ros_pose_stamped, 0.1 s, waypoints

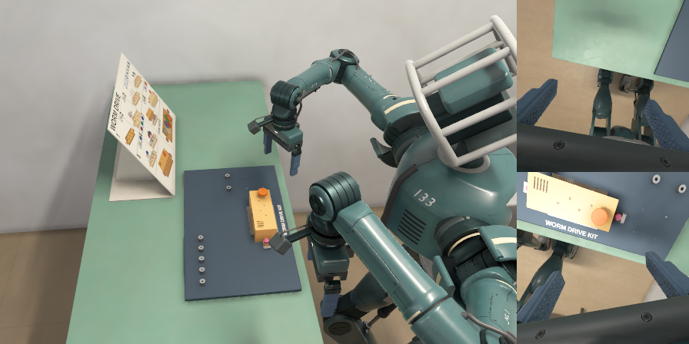R 344 -308 173, 1 0 -100, 50 -86 0, 103. L 359 208 327, 0 0 -100, 0 -100 0, 110. Base. Camera 544 720 1047, -10 -74 -66, -99 11 2
right_pose: {position: {x: 0.3445, y: -0.3079, z: 0.1729}, orientation: {x: -0.966, y: -0.260, z: -0.005, w: 0.000}}
right_gripper: {position: 0.1030}
left_pose: {position: {x: 0.3590, y: 0.2077, z: 0.3266}, orientation: {x: 1.000, y: 0.000, z: 0.000, w: 0.000}}
left_gripper: {position: 0.1100}
base: {forward: 0.0000, left: 0.0000, turn_left: 0.000}

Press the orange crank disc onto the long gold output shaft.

right_pose: {position: {x: 0.3235, y: -0.3155, z: 0.1909}, orientation: {x: -0.966, y: -0.260, z: 0.001, w: 0.000}}
right_gripper: {position: 0.1100}
left_pose: {position: {x: 0.3592, y: 0.2080, z: 0.3266}, orientation: {x: 1.000, y: 0.000, z: 0.000, w: 0.000}}
base: {forward: 0.0004, left: 0.0002, turn_left: 0.000}
